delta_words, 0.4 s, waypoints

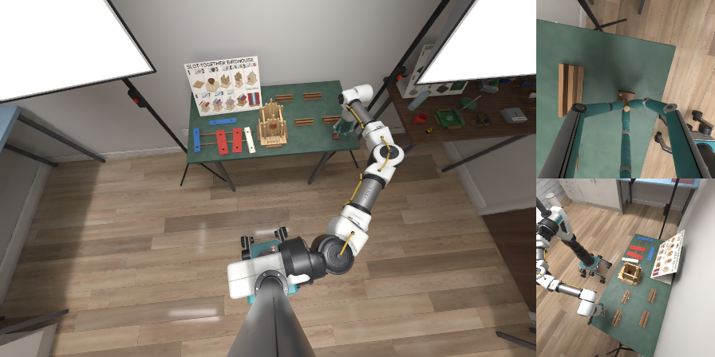R 427 942 664, 0 100 0, -25 0 -97, 7, tips 0 -9 198, 11 6 199, -7 4 199. Base. Camera 996, 0 93 36, 100 1 0

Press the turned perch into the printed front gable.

R left 5 up 17 near 1 tipaway 1 close 7t500508497i489494496m510494496
